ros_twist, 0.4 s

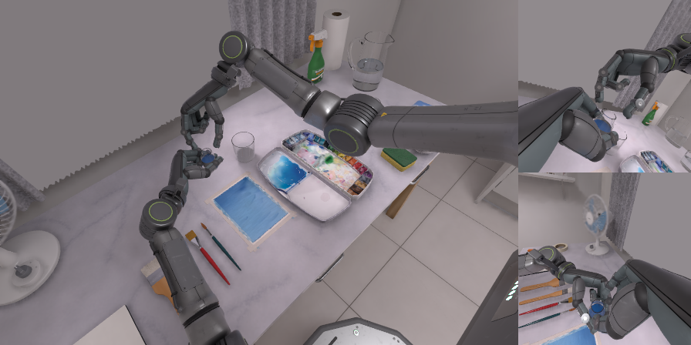R 750 -28 221, -37 28 -89, 62 79 -1, 24, tips 18 26 148, 18 85 149, 7 52 88, -12 48 79, -26 46 71. L 744 -39 157, -1 -92 -40, -98 9 -20, 1, tips 29 -40 145, 20 -62 145, 7 -55 72, -12 -51 66, -26 -50 60. Camera 246 181 728, 50 -38 -78, -66 -75 -6

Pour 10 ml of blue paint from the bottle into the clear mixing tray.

right_twist: {linear: {x: -0.010, y: 0.010, z: -0.028}, angular: {x: 0.00, y: 0.00, z: 0.00}}
right_gripper: {position: 0.025}
right_thumb: {thumb_x: 0.000, thumb_y: 0.000, thumb_z: 0.000}
right_index: {index_x: 0.000, index_y: 0.000, index_z: 0.000}
right_middle: {middle_x: 0.000, middle_y: 0.000, middle_z: 0.000}
right_ring: {ring_x: 0.000, ring_y: 0.000, ring_z: 0.000}
right_little: {little_x: 0.000, little_y: 0.000, little_z: 0.000}
left_twist: {linear: {x: 0.000, y: 0.000, z: 0.000}, angular: {x: 0.00, y: 0.00, z: 0.00}}
left_gripper: {position: 0.000}
left_thumb: {thumb_x: 0.000, thumb_y: 0.000, thumb_z: 0.000}
left_index: {index_x: 0.000, index_y: 0.000, index_z: 0.000}
left_middle: {middle_x: 0.000, middle_y: 0.000, middle_z: 0.000}
left_ring: {ring_x: 0.000, ring_y: 0.000, ring_z: 0.000}
left_little: {little_x: 0.000, little_y: 0.000, little_z: 0.000}
